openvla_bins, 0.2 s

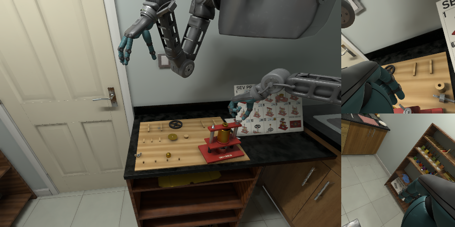R -112 -201 579, 2 86 51, -81 32 -49, 96, tips 15 -12 123, 21 106 124, 4 106 125, -13 107 122. L 314 9 718, 3 86 52, 62 39 -68, 27, tips 15 -26 124, 24 -68 126, 6 -68 125, -10 -40 66. Base. Camera 1465, -2 -86 -51

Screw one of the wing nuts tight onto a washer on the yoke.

128 128 128 128 128 128 255 128 128 128 128 128 128 128 128 128 128 128 128 128 128 128 126 64 89 72 128 128 128 128 128 128 128 128 128 128 128 128 128 128 128
